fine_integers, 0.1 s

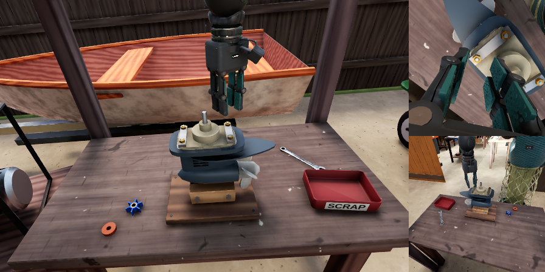R 740 -268 302, 0 1 -100, -70 71 1, 32. Base. Camera 236 -331 553, 80 20 -56, 20 -98 -7
73977,-26828,30170,-11890,29062,153,3223,0,0,0

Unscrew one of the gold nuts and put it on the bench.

73905,-26816,28639,-11336,29324,93,3223,-5,0,-2
